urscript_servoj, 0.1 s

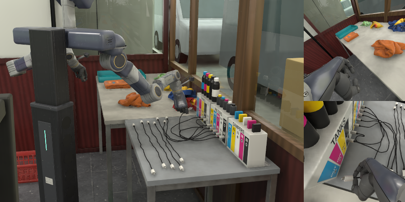R joints 21 51 -32 47 4 -94 159, 623 -365 43, 56 -7 -82, -74 -48 -47, 0, tips 13 38 106, 19 52 108, 6 46 62, -10 44 56, -22 42 50. L joints 79 69 -88 123 44 -75 72, 452 267 194, 11 -23 -97, -91 -42 0, 7, tips 18 -31 106, 18 -63 108, 7 -44 74, -10 -40 66, -21 -40 59. Torso joints 607. Base. Camera -1259 -1146 692, 84 46 -28, 48 -88 0
servoj([0.3663, 0.8961, -0.5525, 0.8220, 0.0718, -1.6328, 2.7821]) # right
rq_move(255) # right
set_thumb([0.013, 0.038, 0.106]) # right
set_index([0.019, 0.052, 0.108]) # right
set_middle([0.006, 0.046, 0.062]) # right
set_ring([-0.010, 0.044, 0.056]) # right
set_little([-0.022, 0.042, 0.050]) # right
servoj([1.3838, 1.2090, -1.5409, 2.1534, 0.7675, -1.3169, 1.2610]) # left
rq_move(236) # left
set_thumb([0.018, -0.031, 0.106]) # left
set_index([0.018, -0.063, 0.108]) # left
set_middle([0.007, -0.044, 0.074]) # left
set_ring([-0.010, -0.040, 0.066]) # left
set_little([-0.021, -0.040, 0.059]) # left
set_torso([0.607])
set_base([0.000, 0.000, 0.0000])

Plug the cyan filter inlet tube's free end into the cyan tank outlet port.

servoj([0.3570, 0.9144, -0.5341, 0.7857, 0.0840, -1.6308, 2.7987]) # right
rq_move(253) # right
set_thumb([0.019, 0.052, 0.099]) # right
set_index([0.022, 0.040, 0.099]) # right
set_middle([0.006, 0.045, 0.061]) # right
set_ring([-0.010, 0.044, 0.055]) # right
set_little([-0.022, 0.042, 0.051]) # right
rq_move(237) # left
set_index([0.018, -0.064, 0.108]) # left
set_middle([0.007, -0.044, 0.073]) # left
